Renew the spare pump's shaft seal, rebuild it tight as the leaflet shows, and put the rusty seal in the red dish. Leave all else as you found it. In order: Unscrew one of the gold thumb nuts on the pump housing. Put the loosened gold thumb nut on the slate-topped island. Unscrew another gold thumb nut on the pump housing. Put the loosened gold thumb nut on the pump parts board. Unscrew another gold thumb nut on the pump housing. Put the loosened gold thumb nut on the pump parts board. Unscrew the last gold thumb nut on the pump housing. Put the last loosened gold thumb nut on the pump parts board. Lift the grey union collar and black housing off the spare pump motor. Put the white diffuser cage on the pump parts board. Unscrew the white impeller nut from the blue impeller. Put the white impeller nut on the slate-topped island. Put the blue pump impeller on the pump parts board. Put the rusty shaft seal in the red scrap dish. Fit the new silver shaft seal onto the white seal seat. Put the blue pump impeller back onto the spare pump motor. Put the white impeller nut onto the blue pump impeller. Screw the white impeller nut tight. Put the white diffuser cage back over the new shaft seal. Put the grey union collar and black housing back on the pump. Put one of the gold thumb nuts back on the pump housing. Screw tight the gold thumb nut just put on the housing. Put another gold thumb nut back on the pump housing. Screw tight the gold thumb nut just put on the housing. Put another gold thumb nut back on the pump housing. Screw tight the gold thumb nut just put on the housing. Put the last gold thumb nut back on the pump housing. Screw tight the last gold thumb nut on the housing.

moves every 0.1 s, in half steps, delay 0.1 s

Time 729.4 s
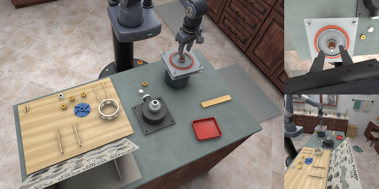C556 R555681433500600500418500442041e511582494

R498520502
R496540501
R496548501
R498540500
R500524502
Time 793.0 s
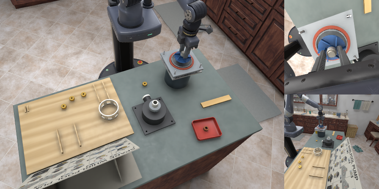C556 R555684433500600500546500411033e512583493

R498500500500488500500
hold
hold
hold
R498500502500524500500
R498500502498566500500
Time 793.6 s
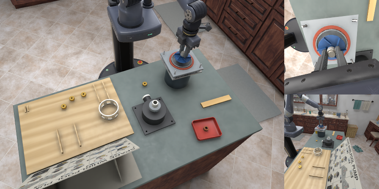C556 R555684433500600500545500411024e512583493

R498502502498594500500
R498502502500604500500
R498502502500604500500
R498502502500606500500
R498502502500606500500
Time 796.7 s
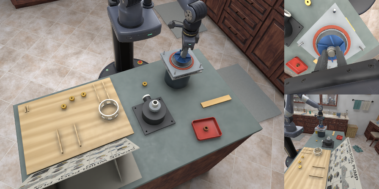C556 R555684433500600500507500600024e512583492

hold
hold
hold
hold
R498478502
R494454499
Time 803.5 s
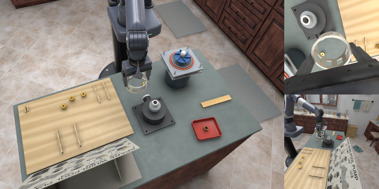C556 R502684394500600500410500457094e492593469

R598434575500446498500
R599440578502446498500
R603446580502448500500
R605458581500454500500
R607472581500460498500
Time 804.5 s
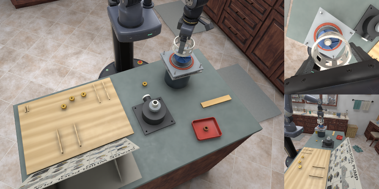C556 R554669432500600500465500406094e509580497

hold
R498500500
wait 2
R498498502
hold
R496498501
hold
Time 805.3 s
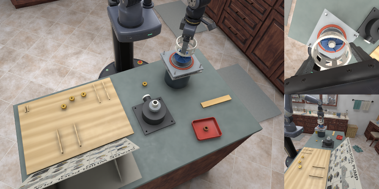C556 R555669433500600500465500406094e509580497

hold
hold
R498518500
R498536500
R498544502
R498536502
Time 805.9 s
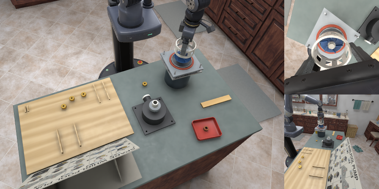C556 R555675433500600500465500406094e510581495

R498532502
R498524500
R498522500
R498522502
R500522502
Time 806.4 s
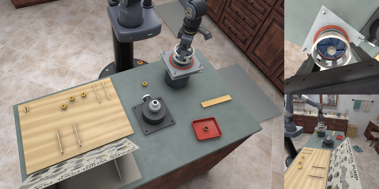C556 R555683433500600500465500406094e512583493

R500522502
R498522500
R498520500
R498512502
hold
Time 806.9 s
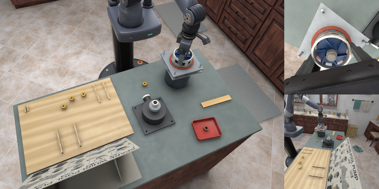C556 R555689433500600500465500406094e513584491

R498502502
hold
hold
R498500502
R498500502500500500517
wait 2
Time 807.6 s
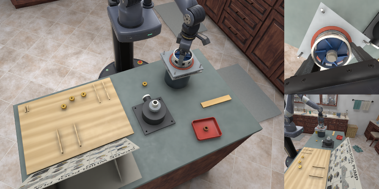C556 R555689433500600500465500406100e513584491

R498498500
hold
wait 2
R498478502
R498458502
R498446502
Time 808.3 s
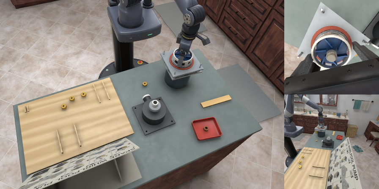C556 R555686433500600500465500406110e512583492

R496444497500500500495
R484438479500502500500
R468440455500504500495
R451460426500506500500
R441486405500508500495
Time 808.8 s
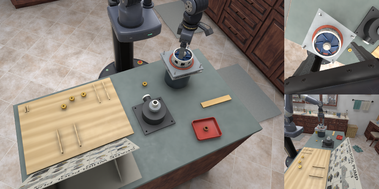C556 R551670426500600500464500407102e508582492

R436514398500510500500
R434532398500512500495
R437546403500512500500
R441556405500512500495
R442566408498512500500
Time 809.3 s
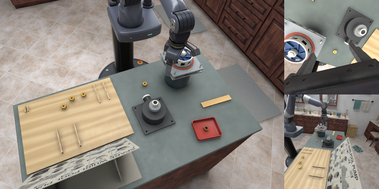C556 R536676401500600501456501410092e507590476

R447570415498510500495
R453570424498508502500
R461568436498508502495
R472554454
R481536470498502500496
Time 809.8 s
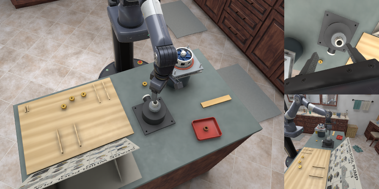C556 R522696378500600501447500415077e504610455

R490516486
hold
R500500502
hold
hold
hold
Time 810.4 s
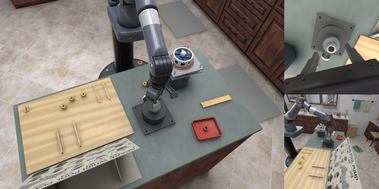C556 R521699375500600500447500415073e503612453

R502498502
hold
hold
hold
R500520500
R500540500
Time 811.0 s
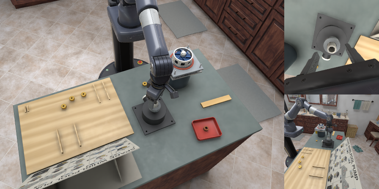C556 R521700375500600500447500415073e503612453

R498550502
R498546502
R498544502
R500536500
R500522502
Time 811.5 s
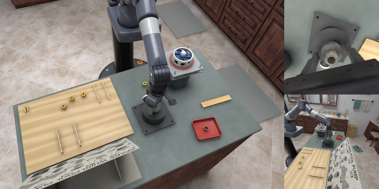C556 R521713374500600500447500415073e504618449

hold
hold
R500498502500500500460
R500498502500500500460
R498498502500500500460
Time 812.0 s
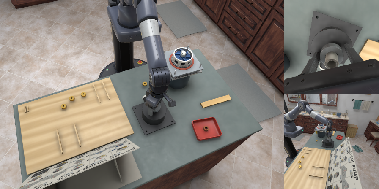C556 R521714375500600500447500415060e504619449

R498498502500500500460
R498498502500500500490
R498498502500500500490
R498498502500500500490
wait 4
R498476502
R498450502500502500500
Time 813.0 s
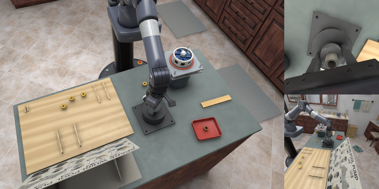C556 R521713375500600500447500415053e504618450

R496414499
R494390501
R489370502500502500500
R489368506500504500500
R492368513
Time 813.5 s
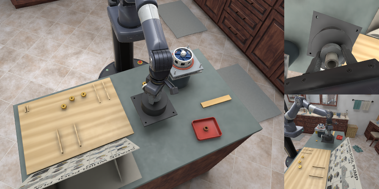C556 R519688374500600500445500416053e502610454

R499368524498504500500
R513380547500504500500
R532392567500504500500
R549418587
R561444599500502500500
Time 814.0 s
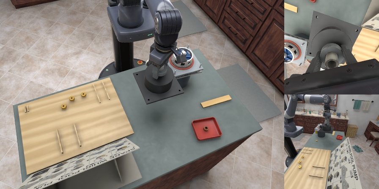C556 R525656388500600499442499418053e503594471

R562470601500504500500
R558488592
R545498574
R527500550
R512498525
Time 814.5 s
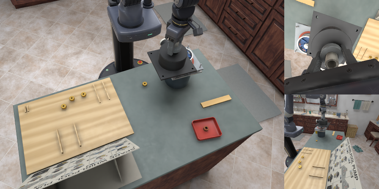C556 R538653409500600499441499420053e505584486

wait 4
R498496502
hold
hold
R509498518
R524502537
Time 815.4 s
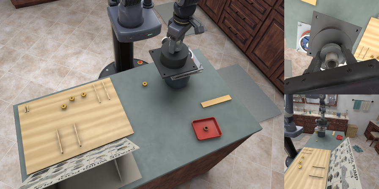C556 R539653411500600499441499420053e505583489

R539504554
R547506564
R550506568
R549508566
R537524552
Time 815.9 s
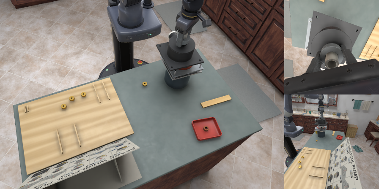C556 R549655424500600499441499420053e506580496

R524538535
R511538518
R501528506
R496524501
R498522500
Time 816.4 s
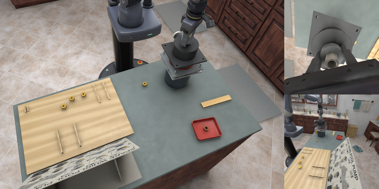C556 R555664433500600500441499420053e508579499

R498520502
R498520502
R498522502
R498522502
R498520502
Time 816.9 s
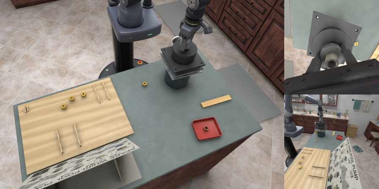C556 R555672433500600499441499419053e509580497

R498518500
R498510502
hold
hold
R498500502500500500500
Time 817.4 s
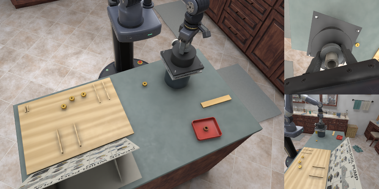C556 R555676433500600500441500419053e510581495

R498498502
hold
R498500502500500500519
hold
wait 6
R498478502
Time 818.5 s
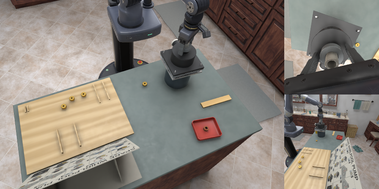C556 R555676433500600500441500419072e510581495

R498456502
R498442502
R496438499
R490436498500504500500
R474434497500508500470
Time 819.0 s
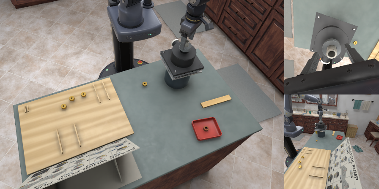C556 R555663432500600500441500420072e507579499

R437448488500514500500
R402470478500520500500
R383504472502526500500
R379530471500528500500
R381550473500532500500
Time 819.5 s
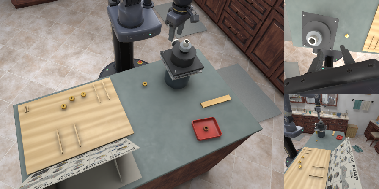C556 R533656427500600500427500431042e498577502

R385558474500534502500
R389564473500538502500
R387570473500542502500
R391572475500542500500
R393574476500544500500
